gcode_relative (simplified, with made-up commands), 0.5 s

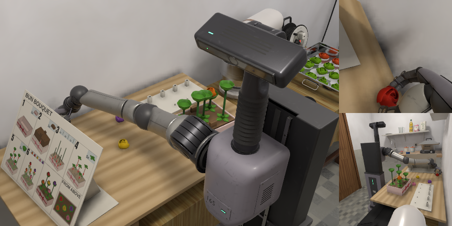R 173 -779 145, 0 1 -100, 39 -92 -1, 37, tips 12 14 104, 20 63 105, 6 63 105, -9 34 52. Base. Camera 686 454 1167, -53 -61 -59, -77 64 2

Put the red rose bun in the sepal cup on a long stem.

G91 G1 X-1.2 Y0.4 Z14.7 A0.1 B0.0 C-0.5 S21.4
M100 (ring) 0.0 1.0 -1.5
